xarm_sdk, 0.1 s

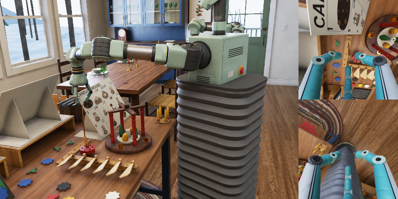R 388 -350 356, 0 0 -100, -90 -43 0, 44, tips 0 -30 146, 26 15 147, -26 15 147. L 580 433 248, 1 0 -100, -45 -89 0, 40, tips 0 28 147, 24 -14 146, -24 -14 147. Base. Camera -618 1187 672, 65 -70 -30, -74 -67 -3
right.set_servo_cartesian([388.3, -350.4, 356.0, 179.9, 0.1, -64.6])
right.set_gripper_position(262)
right.move_thumb(0.0, -29.7, 146.4)
right.move_index(26.0, 14.8, 146.9)
right.move_middle(-26.1, 14.8, 146.9)
left.set_servo_cartesian([579.7, 432.6, 247.8, -179.8, -0.3, -26.7])
left.set_gripper_position(238)
left.move_thumb(0.0, 27.6, 146.5)
left.move_index(24.0, -14.1, 146.2)
left.move_middle(-24.3, -14.3, 146.6)
base.move(0.0, 0.0, 0.0)

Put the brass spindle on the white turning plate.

right.set_servo_cartesian([388.5, -350.4, 355.9, 179.9, 0.1, -64.6])
right.set_gripper_position(263)
right.move_thumb(0.0, -30.3, 146.3)
right.move_index(26.0, 14.5, 146.1)
right.move_middle(-26.2, 14.8, 146.8)
left.set_servo_cartesian([578.7, 431.2, 237.9, -179.8, -0.3, -26.7])
left.set_gripper_position(189)
left.move_thumb(0.0, 22.6, 146.5)
left.move_index(21.0, -12.1, 146.2)
left.move_middle(-20.3, -11.3, 146.6)
base.move(0.0, -0.2, 0.0)
